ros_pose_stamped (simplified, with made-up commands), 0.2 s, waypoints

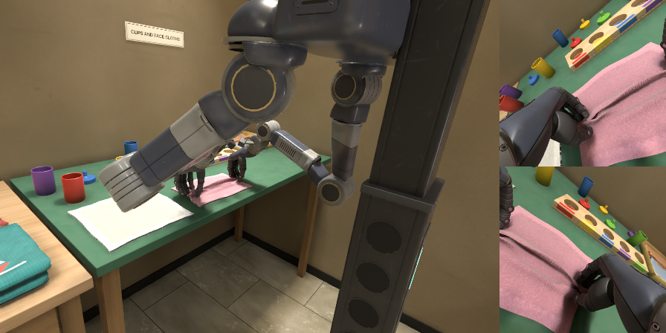R 468 -186 19, 0 5 -100, 100 0 0, 15, tips 15 30 125, 21 60 126, 4 60 126, -13 57 122, -28 59 109. L 479 15 18, 0 -4 -100, -100 0 0, 16, tips 15 -28 125, 21 -59 126, 4 -60 126, -12 -57 122, -28 -61 110. Base. Camera -192 569 417, 59 -74 -33, -77 -64 7
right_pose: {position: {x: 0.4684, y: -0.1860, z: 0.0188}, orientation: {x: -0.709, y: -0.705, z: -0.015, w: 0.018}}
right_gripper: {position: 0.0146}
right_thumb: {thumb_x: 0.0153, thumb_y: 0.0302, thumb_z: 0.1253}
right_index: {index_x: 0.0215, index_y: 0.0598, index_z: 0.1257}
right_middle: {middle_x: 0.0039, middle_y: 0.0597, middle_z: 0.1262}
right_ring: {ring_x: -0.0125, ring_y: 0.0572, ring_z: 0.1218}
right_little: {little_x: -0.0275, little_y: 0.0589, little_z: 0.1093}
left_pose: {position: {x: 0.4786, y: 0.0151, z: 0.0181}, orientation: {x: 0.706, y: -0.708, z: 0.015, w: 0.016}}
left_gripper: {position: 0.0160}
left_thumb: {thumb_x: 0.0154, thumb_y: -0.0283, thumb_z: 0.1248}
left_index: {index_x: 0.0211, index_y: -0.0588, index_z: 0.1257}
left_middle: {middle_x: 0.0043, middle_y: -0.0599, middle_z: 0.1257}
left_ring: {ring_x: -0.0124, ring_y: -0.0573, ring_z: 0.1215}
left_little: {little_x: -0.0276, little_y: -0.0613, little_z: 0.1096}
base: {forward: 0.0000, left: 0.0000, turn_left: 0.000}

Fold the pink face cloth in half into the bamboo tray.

right_pose: {position: {x: 0.4731, y: -0.1861, z: 0.0173}, orientation: {x: -0.708, y: -0.705, z: -0.014, w: 0.019}}
right_gripper: {position: 0.0000}
right_thumb: {thumb_x: 0.0163, thumb_y: 0.0472, thumb_z: 0.1203}
right_index: {index_x: 0.0205, index_y: 0.0518, index_z: 0.1237}
right_middle: {middle_x: 0.0039, middle_y: 0.0547, middle_z: 0.1242}
right_ring: {ring_x: -0.0125, ring_y: 0.0532, ring_z: 0.1218}
right_little: {little_x: -0.0275, little_y: 0.0549, little_z: 0.1093}
left_pose: {position: {x: 0.4833, y: 0.0150, z: 0.0176}, orientation: {x: 0.706, y: -0.708, z: 0.015, w: 0.016}}
left_gripper: {position: 0.0000}
left_thumb: {thumb_x: 0.0154, thumb_y: -0.0353, thumb_z: 0.1248}
left_index: {index_x: 0.0212, index_y: -0.0564, index_z: 0.1254}
left_middle: {middle_x: 0.0043, middle_y: -0.0560, middle_z: 0.1257}
left_ring: {ring_x: -0.0124, ring_y: -0.0570, ring_z: 0.1215}
left_little: {little_x: -0.0274, little_y: -0.0590, little_z: 0.1096}
